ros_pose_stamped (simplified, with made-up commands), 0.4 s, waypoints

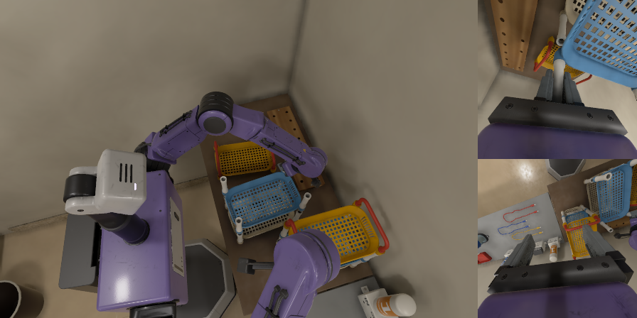R 390 -167 1399, 0 0 -100, 0 100 0, 94. L 515 246 1077, -21 45 -87, -91 -42 0, 21. Base. Camera 292 -225 2051, 5 47 -88, 99 -15 -2
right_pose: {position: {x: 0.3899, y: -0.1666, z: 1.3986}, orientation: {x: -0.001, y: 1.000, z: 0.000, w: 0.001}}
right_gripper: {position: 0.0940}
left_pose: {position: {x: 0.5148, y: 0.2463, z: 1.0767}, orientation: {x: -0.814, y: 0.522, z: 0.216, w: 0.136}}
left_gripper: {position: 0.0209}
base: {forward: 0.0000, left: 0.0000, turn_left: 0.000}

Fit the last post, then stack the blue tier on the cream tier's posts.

right_pose: {position: {x: 0.3900, y: -0.1669, z: 1.3984}, orientation: {x: -0.001, y: 1.000, z: 0.001, w: 0.001}}
left_pose: {position: {x: 0.5166, y: 0.2451, z: 1.0499}, orientation: {x: -0.814, y: 0.522, z: 0.216, w: 0.136}}
left_gripper: {position: 0.0000}
